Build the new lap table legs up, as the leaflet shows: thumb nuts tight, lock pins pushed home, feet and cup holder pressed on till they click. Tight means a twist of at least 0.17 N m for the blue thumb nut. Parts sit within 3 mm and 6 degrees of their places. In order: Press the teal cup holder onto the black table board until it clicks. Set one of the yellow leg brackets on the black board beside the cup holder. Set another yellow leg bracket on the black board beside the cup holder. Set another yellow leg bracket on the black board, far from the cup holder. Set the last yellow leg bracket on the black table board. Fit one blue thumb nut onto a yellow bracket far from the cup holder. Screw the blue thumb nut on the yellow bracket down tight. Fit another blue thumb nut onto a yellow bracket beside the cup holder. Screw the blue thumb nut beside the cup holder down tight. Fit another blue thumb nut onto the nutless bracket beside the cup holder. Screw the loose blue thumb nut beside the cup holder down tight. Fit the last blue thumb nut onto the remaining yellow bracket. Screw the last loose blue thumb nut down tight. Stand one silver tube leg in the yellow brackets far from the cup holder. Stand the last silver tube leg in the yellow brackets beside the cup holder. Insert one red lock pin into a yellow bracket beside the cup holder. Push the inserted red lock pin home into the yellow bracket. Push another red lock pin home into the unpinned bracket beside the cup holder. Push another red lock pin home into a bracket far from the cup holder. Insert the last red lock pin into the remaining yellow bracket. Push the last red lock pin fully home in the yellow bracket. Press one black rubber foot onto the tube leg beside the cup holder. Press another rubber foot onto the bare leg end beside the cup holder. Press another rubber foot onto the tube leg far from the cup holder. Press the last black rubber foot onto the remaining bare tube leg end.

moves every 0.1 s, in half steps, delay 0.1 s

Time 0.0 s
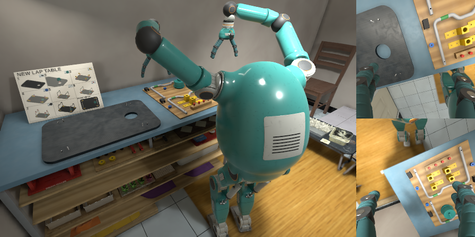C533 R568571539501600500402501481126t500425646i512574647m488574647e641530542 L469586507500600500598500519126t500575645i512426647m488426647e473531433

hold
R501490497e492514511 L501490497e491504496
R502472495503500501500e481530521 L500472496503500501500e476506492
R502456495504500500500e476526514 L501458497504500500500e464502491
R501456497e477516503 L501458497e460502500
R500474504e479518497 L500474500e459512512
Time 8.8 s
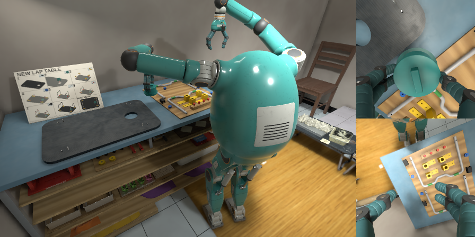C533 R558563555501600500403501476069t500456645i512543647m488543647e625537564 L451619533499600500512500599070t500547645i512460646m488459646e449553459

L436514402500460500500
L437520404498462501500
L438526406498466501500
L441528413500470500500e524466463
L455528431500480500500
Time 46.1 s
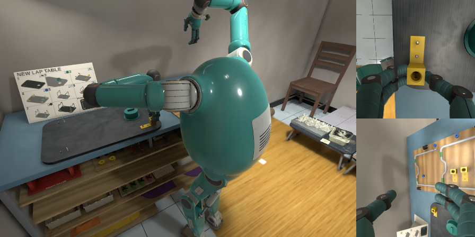C533 R514543534480573565539567437069t500456645i512543647m488543647e581509547 L463638472490599492452502587024t500522645i512480646m488480646e418579422

L501494502t500502500i500498500m500498500
L500482500t500503500i500497500m500497500
L501466502t500503500i500496500m500496500
L510462515500504500500t500511500i500490500m500489500
L520466532500512500500t500509500
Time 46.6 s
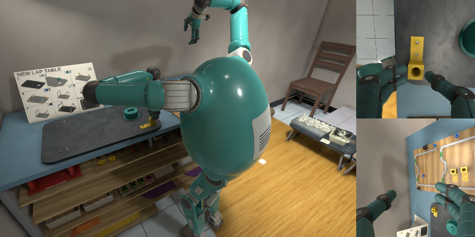C533 R514543534480573565539567437069t500456645i512543647m488543647e581509547 L464632473490599493453502588035t500527645i512475646m488475647e419576424

L539478561501526497500i500492500
L555488584501542497500
L565494595503554496500i500498501
L567496599503562496500
L567498599504566496500
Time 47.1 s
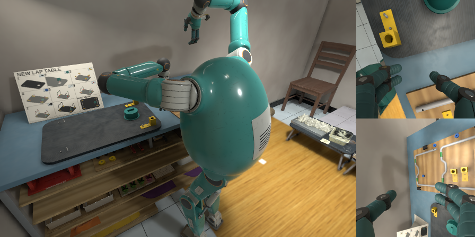C533 R514543534480573565539567437069t500456645i512543647m488543647e581509547 L477628493490599497486502599050t500534645i512467646m488467647e426575442

L567500599504568494500
L565500599502570495500
L566498601502570495500
L566498601502568495500
L565500599502566495500
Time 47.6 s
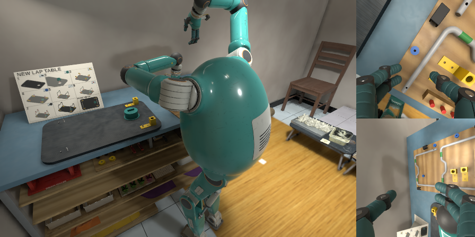C533 R514543534480573565539567437069t500456645i512543647m488543647e581509547 L497627523495600501555501584050t500534645i512467647m488467647e449573468

L564504598502560495500
L559506591500550496500
L545512572501534497500
L531516549502518499500
L515512526
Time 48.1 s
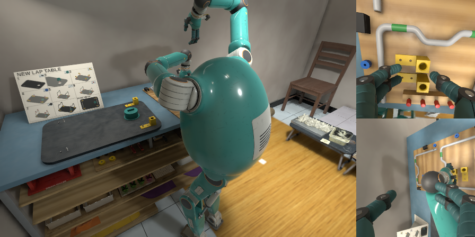C533 R514543534480573565539567437069t500456645i512543647m488543647e581509547 L512630544499600501583500556050t500534645i512467647m488467647e473573480

L504504509502502499500
hold
hold
L502512499501498502500t500497501i500505500m500504500
L504526498t500496501m500505500
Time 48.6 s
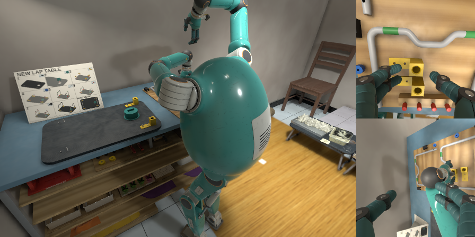C533 R514543534480573565539567437069t500456645i512543647m488543647e581509547 L512631545499600502583500556049t500534645i512468647m488468647e475573480

L504534498501498502500t500496501i500506500m500505500
L502534499t500495500i500506500m500505500
L500528500t500494500i500506500m500505500
L500520500t500494500i500506500m500505500
Lt500494500i500506500m500505500
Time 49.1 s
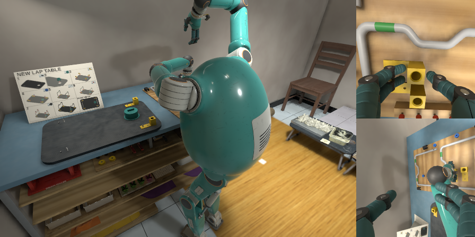C533 R514543534480573565539567437069t500456645i512543647m488543647e581509547 L513639545498600502583500556033t500526646i512476647m488475647e476577480

L500504500t500494500i500506500m500505500
Lt500494500i500506500m500505500
L500500500498500501500t500499499i500501499m500505500
Lt500492497i500507497m500505498
Lt500480491i500516494m500514495
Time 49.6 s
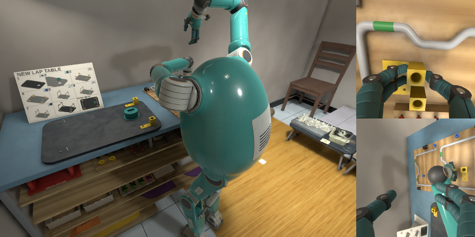C533 R514543534480573565539567437069t500456645i512543647m488543647e581509547 L513640545498600501583501556027t500523646i512479647m488479647e476578480

Lt500468484i500524490m500522490
Lt500467483i500526489m500524490
L499496498
L496480497t500469484
L489462492500496500500m500524490
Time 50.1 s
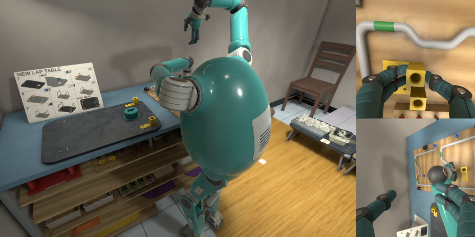C533 R514543534480573565539567437069t500456645i512543647m488543647e581509547 L513639545498600501583501556023t500521645i512480646m488480646e476577480

L466456472500488500500
L440458452500478500500
L421460436499468498500
L413462427499460498500
L408466423499454498500
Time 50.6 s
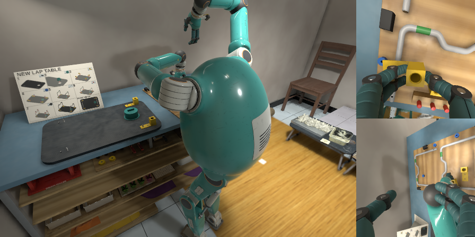C533 R514543534480573565539567437069t500456645i512543647m488543647e581509547 L496627531498600502567500574023t500521645i512480646m488480646e453572471

L410468422498452501500
L408472423496450502500
L408474423497446499500
L407480421497444499500
L407484421497444499500e439500408
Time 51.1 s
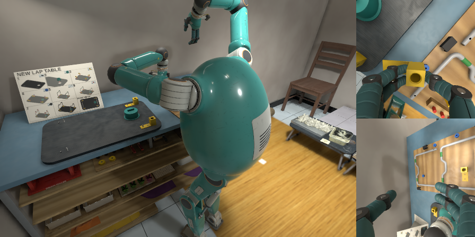C533 R514543534480573565539567437069t500456645i512543647m488543647e581509547 L471619510498600501525500597023t500521645i512480646m488480646e430569449

L405486420497440499500
L405490422498440501500
L407494421498440501500
L406498419497438499500
L406500419497438499500
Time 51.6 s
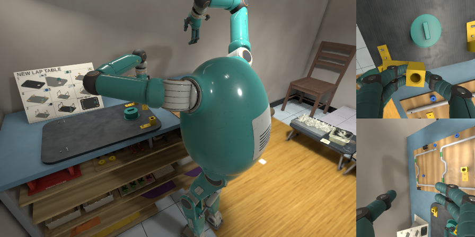C533 R514543534480573565539567437069t500456645i512543647m488543647e581509547 L445617488498600499468500595023t500521645i512480646m488480646e418568421

L405500420498436501500
L407500421498438501500
L407500421498438501500
L405502422498438501500
L405502420498438501500
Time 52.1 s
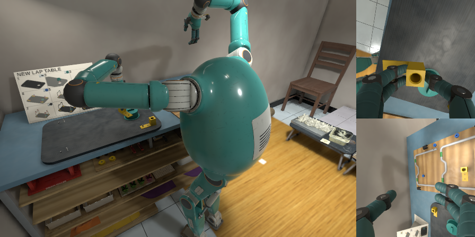C533 R514543534480573565539567437069t500456645i512543647m488543647e581509547 L419617467499600498420501560023t500521645i512480646m488480646e416566394

L406504419498440501500
L407506421500442500500
L406510419500442500500
L405512417498444501500e515486454
L406514419498446501500
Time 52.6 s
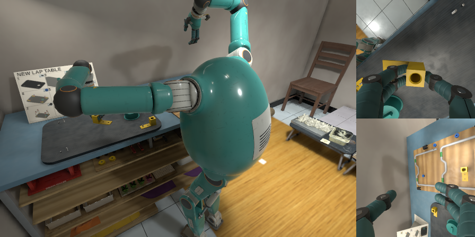C533 R514543534480573565539567437069t500456645i512543647m488543647e581509547 L393619445501600498400502508023t500521645i512480646m488480646e420563377

L407514421499450503500
L409518420499452503500
L411518419498456501500
L412520421498460501500
L417524427498464501500
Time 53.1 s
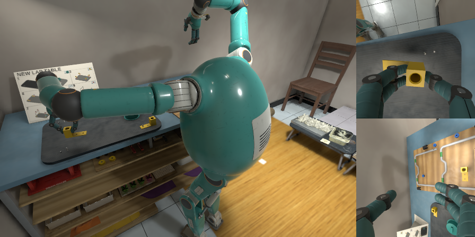C533 R514543534480573565539567437069t500456645i512543647m488543647e581509547 L368624423502600498407502464023t500520645i512480646m488480646e421564373

L434524443499474503500
L454524462499484503500
L477514480
Lt500470485m500525489
L500500500
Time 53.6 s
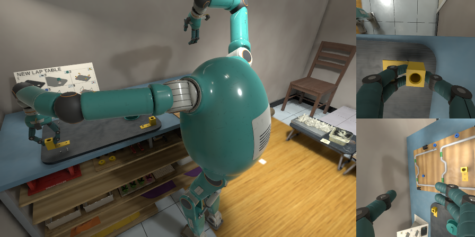C533 R514543534480573565539567437069t500456645i512543647m488543647e581509547 L357628414502600499413501451023t500521645i512480646m488480646e420567376

hold
L500502500
L497510495502498499500
L496520491
L495518494504498498500
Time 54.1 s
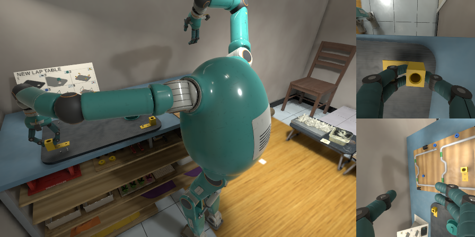C533 R514543534480573565539567437069t500456645i512543647m488543647e581509547 L357630413502600499413501450023t500521645i512480646m488480646e420568376

L496512497
L499510498
L502510499
L500508500
L500510500
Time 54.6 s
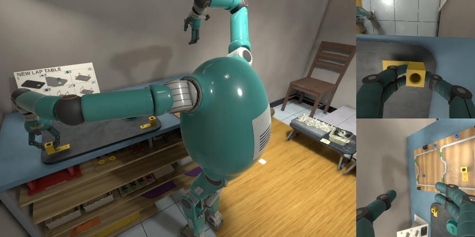C533 R514543534480573565539567437069t500456645i512543647m488543647e581509547 L356633413503600500413503450023t500521645i512480646m488480646e420570376

L500514500
L500516500
L500520500
L500520500
L500512500
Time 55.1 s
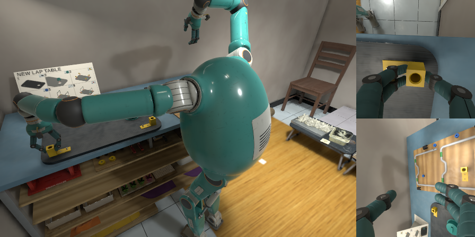C533 R514543534480573565539567437069t500456645i512543647m488543647e581509547 L356638413503600500413503450023t500521645i512480646m488480646e420572377

hold
hold
R482492495501498502500
R463482489503494505500e480486487
R443470484506490513500e475480481
R430462481508488516500
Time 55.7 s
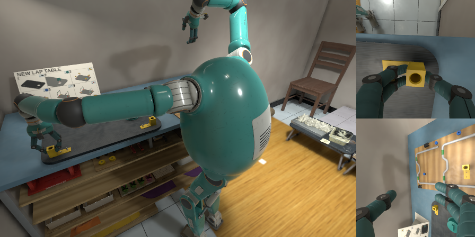C533 R509540533476571566538569439069t500456645i512543647m488543647e577507545 L356638413503600500413503450023t500521645i512480646m488480646e420572377

R426462481509488518500
R428464482508488516500
R444470486506490513500
R462480490504494509500
R480490496
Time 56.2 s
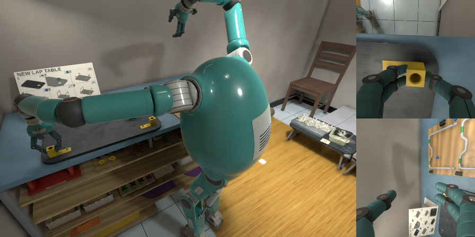C533 R492531529461563567534578447069t500456645i512543647m488543647e569504541 L356638413503600500413503450023t500521645i512480646m488480646e420572377

R493496499
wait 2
Lt500477490i500520492m500520492
Lt500492498i500507498m500507498
L500500500t500501500i500499500m500499500
L500496500t500502500i500498500m500498500
L500482500t500503500i500497500m500497500
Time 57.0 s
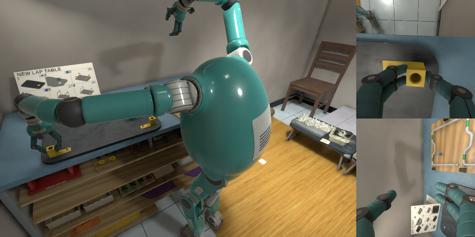C533 R489530528459562567533579448069t500456645i512543647m488543647e567504541 L356638413503600500413503450028t500523645i512478647m488478646e420572377

L501466502500502500500t500503500i500496500m500496500
L507458514500506500500t500511500i500489500m500489500
L516462532499512498500m500491500
L530468561500526500500t500507500m500493500
L544472588500542500500
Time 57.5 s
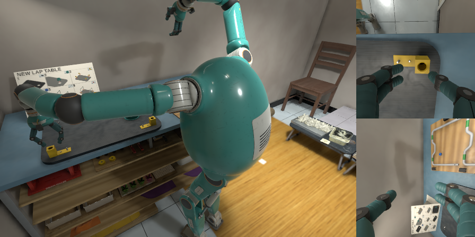C533 R489530528459562567533579448069t500456645i512543647m488543647e567503541 L360629420503600500408502460048t500533645i512468647m488468647e420568377

L550474600500552500500i500499500
L552478606502558499500
L554480605502562499500
L555480607500568500500e488494553
L557482601500570500500
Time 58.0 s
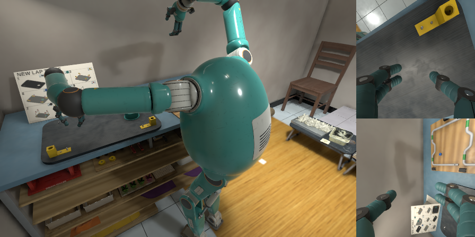C533 R489530528459562567533579448069t500456645i512543647m488543647e567504541 L375622448502600498401502516049t500534645i512467647m488467647e417567388

L562484599502572499500
L567486594502574499500
L570488588500574500500
L573492584500576500500
L576494581502576499500
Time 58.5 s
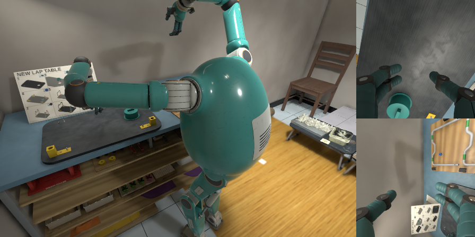C533 R489530528459562567533579448069t500456645i512543647m488543647e567504541 L394619473500600498435502576049t500534645i512467647m488467647e416567403

L579496574502576499500
L581496569502576499500
L582500566502576499500
L583500564502576499500
L582500562501576497500
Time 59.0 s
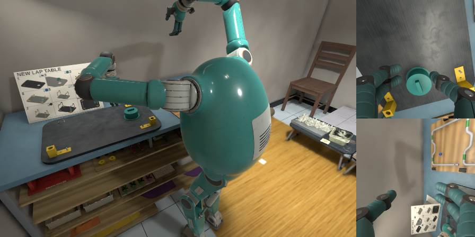C533 R489530528459562567533579448069t500456645i512543647m488543647e567504541 L416618492499600499503501600049t500534645i512467647m488467647e417569418

L583498564502576499500
L583500564502574499500
L583500564500576500500
L584500561500576500500
L587502559502576499500
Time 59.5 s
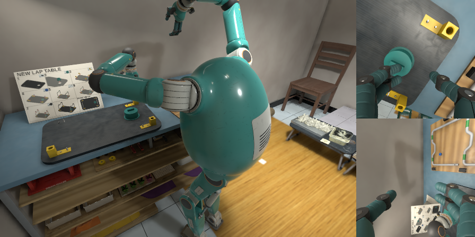C533 R489530528459562567533579448069t500456645i512543647m488543647e567504541 L437618507498600499563502578049t500534645i512467647m488467647e422569433

L588504557502576499500
L592504555502576499500
L598504549501574497500
L603508545501574497500
L605510541502576499500
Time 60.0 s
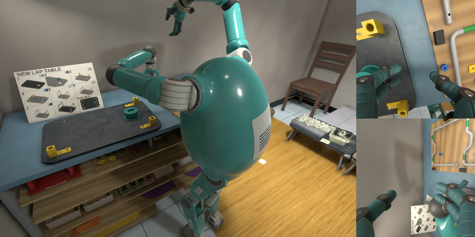C533 R489530528459562567533579448069t500456645i512543647m488543647e567504541 L465619523500600500600500510049t500534645i512467647m488467647e435570455

L611512539502574499500
L614512533502570499500
L614514526502568499500
L614514524502566499500
L614516524500562500500
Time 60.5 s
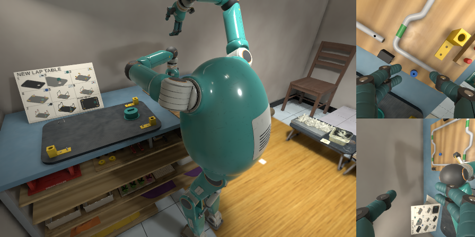C533 R489530528459562567533579448069t500456645i512543647m488543647e567504541 L496623531500600500584500445049t500534645i512467647m488467647e453571471

L612520523500556500500
L606522521501548497500
L581522515502534499500
L555522511502520499500
L528514506
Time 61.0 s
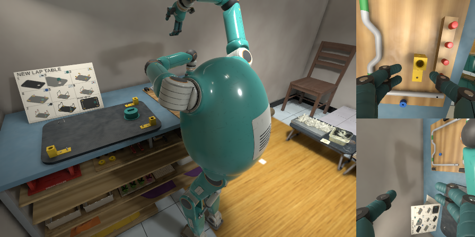C533 R489530528459562567533579448069t500456645i512543647m488543647e567504541 L521629536500600500557500418049t500534645i512467647m488467647e472573480

L507504501500502500500
hold
L498500501
hold
L500502500t500496500i500504500m500504500
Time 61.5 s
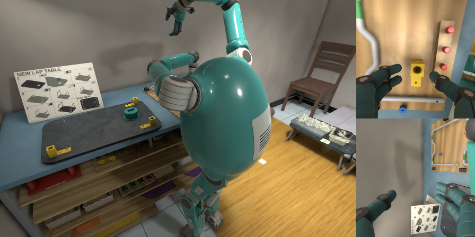C533 R489530528459562567533579448069t500456645i512543647m488543647e567504541 L522630536500600500556500417049t500534645i512467647m488467647e473573480

L500514496i500505500m500505500
L498528492503500501500t500495500i500505500
L499536494t500495500i500505500m500505500
L498536496t500495500i500505500m500505500
L499530498t500495500i500505500m500505500
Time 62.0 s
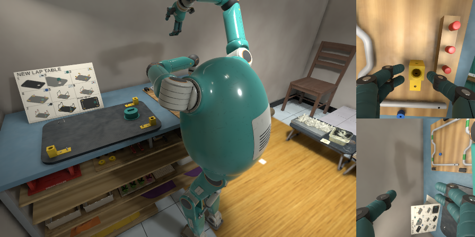C533 R489530528459562567533579448069t500456645i512543647m488543647e567504541 L521637535500600501556501417036t500527645i512473647m488474647e472577479

L502522499t500496500i500505500m500505500
L502512499t500496500i500505500m500505500
L500504500t500496500i500505500m500505500
Lt500498500i500506500m500505500
Lt500494498i500505498m500504498
Lt500482493i500514495m500513495
Lt500471486i500522491m500521491
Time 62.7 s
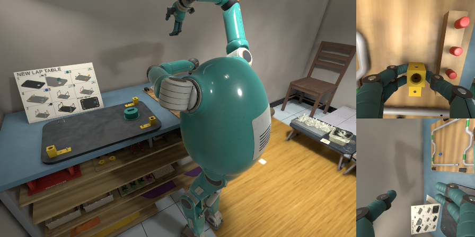C533 R489530528459562567533579448069t500456645i512543647m488543647e567504541 L522640535500600501556501417025t500522645i512480647m488480646e472578479

Lt500468484i500524490m500523490
Li500525489m500524490
hold
hold
L497480499
L488460495500496500500
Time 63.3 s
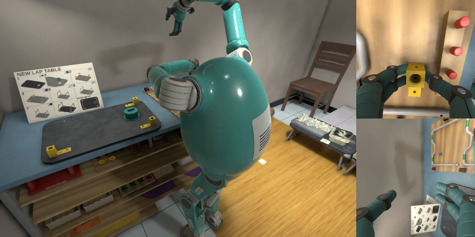C533 R489530528459562567533579448069t500456645i512543647m488543647e567504541 L521638535500600501556501417023t500521644i512480646m488480646e472577479

L463456480500486500500
L433462464500474500500
L412466452500462500500
L402470446498454501500e409496447
L398472443497448499500
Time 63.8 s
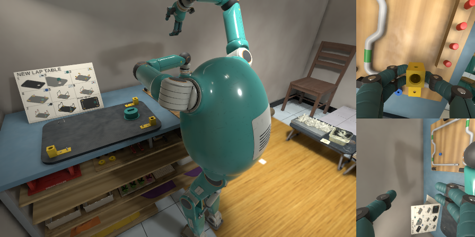C533 R489530528459562567533579448069t500456645i512543647m488543647e567504541 L503628525499600502576502436023t500521644i512480646m488480646e452573470

L399476445497444499500
L396478444498440501500
L396480442498436501500
L396484442497434499500
L396488442497432499500
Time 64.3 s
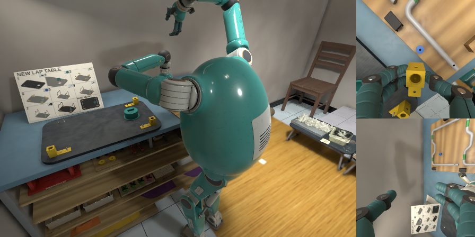C533 R489530528459562567533579448069t500456645i512543647m488543647e567504541 L477623511499600501598501482023t500521644i512480646m488480646e434572454

L396492442498430501500
L396496442498430501500
L396498442498428501500
L394498443498426501500
L394500443498426501500
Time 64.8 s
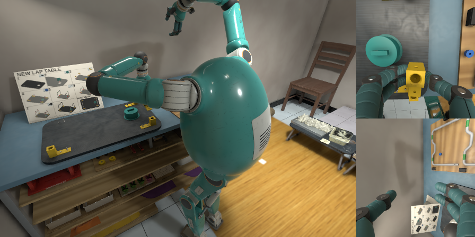C533 R489530528459562567533579448069t500456645i512543647m488543647e567504541 L445621494499600500584501554023t500521644i512480646m488480646e419570425

L396500442497426499500
L395500441498426501500
L395500441498428501500
L396502442498430501500
L396500442498430501500
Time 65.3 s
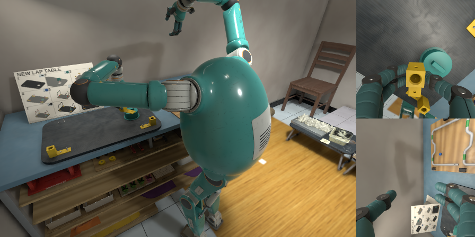C533 R489530528459562567533579448069t500456645i512543647m488543647e567504541 L416621478500600499530501596023t500521644i512480646m488480646e416569404

L395500441500432500500
L396500442501434502500
L396502442499436503500
L395500441498438501500
L395500441498442501500
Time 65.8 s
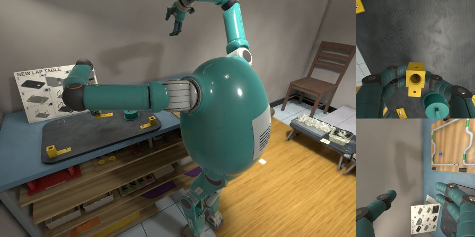C533 R489530528459562567533579448069t500456645i512543647m488543647e567504541 L387621462501600499467501594023t500521644i512480646m488480646e416568394

L397502442498446501500
L400502442498450501500
L404500447499458503500
L423500458499468503500
L446500471499480503500
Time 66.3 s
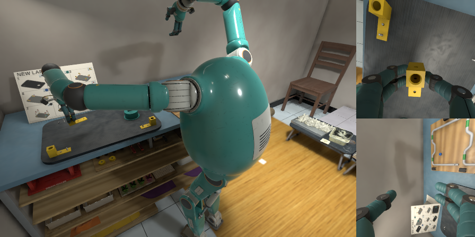C533 R489530528459562567533579448069t500456645i512543647m488543647e567504541 L361621448502600499430502572023t500521644i512480646m488480646e416568398

L473500487499490503500
L492500497
hold
hold
hold
